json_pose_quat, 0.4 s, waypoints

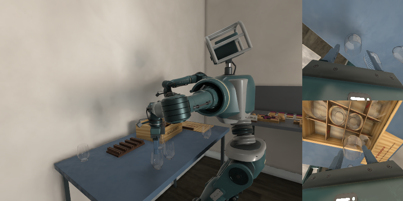R 481 -79 998, 1 -13 -99, 57 -82 11, 58. L 262 359 908, -1 0 -100, 57 -82 0, 76. Base. Camera -258 988 1281, 65 -75 -15, -76 -65 -4
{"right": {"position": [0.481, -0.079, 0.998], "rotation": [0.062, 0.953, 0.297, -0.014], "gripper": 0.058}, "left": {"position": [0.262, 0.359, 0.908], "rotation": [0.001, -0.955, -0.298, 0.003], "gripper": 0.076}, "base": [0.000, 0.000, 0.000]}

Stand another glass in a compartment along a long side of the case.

{"right": {"position": [0.479, -0.080, 0.948], "rotation": [0.056, 0.953, 0.297, -0.014], "gripper": 0.051}, "left": {"position": [0.263, 0.358, 0.891], "rotation": [0.001, -0.955, -0.298, 0.002], "gripper": 0.053}}
